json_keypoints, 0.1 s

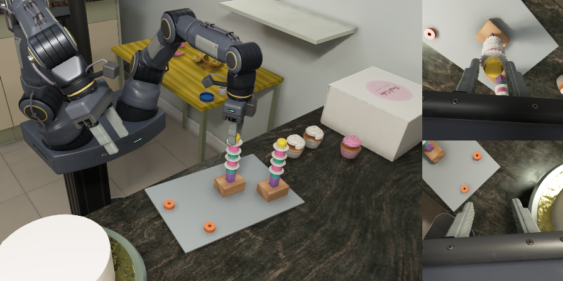R 551 -241 301, 38 29 -88, 61 -79 0, 54. L 607 87 201, 0 0 -100, -40 92 0, 37. Camera 1161 -596 786, -56 60 -57, 70 71 6
{"right": {"points": [506.0, -276.7, 406.7, 528.9, -211.9, 301.5, 574.1, -271.0, 301.3]}, "left": {"points": [607.3, 86.4, 320.7, 595.9, 112.8, 200.8, 618.5, 60.4, 200.7]}}

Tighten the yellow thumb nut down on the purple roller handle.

{"right": {"points": [506.1, -276.7, 406.7, 528.9, -211.9, 301.5, 574.2, -271.0, 301.2]}, "left": {"points": [607.8, 86.3, 321.2, 585.7, 104.6, 201.3, 629.7, 68.3, 201.1]}}
